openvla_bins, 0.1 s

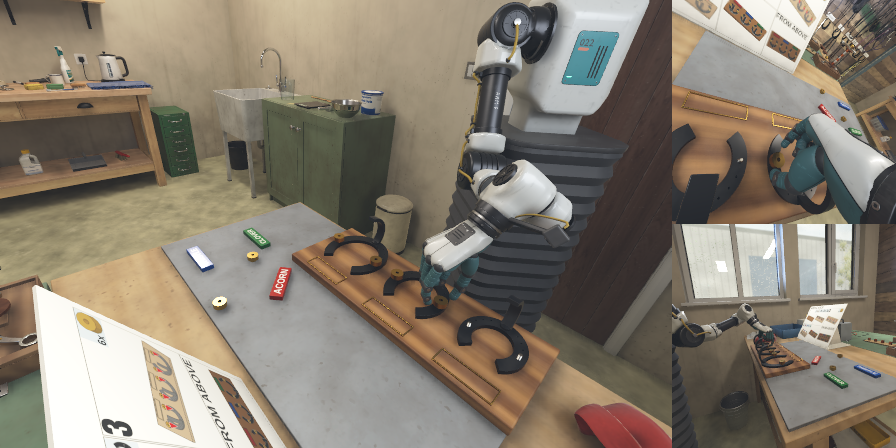R 188 128 569, -5 87 50, -96 9 -25, 23, tips 15 21 124, 15 73 126, 6 44 74, -10 42 64, -22 39 57. Base. Camera 447, 5 -87 -50

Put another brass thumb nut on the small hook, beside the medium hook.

116 117 128 128 131 130 59 128 128 128 128 128 128 128 128 128 128 128 128 128 128 129 128 128 128
